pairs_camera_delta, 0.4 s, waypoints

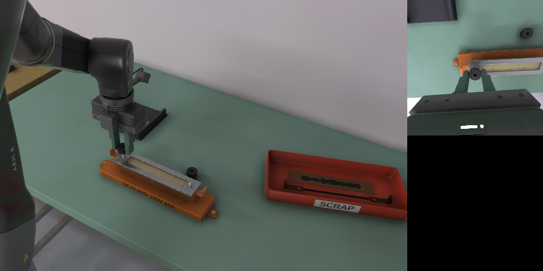R -187 24 849, -6 77 64, 90 32 -30, 27. Camera 666, 6 -77 -64

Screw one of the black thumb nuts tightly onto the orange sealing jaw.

position x=-1 y=+9 z=+8 rotation rx=+0.5 ry=-6.6 rz=-5.5 grip=-10
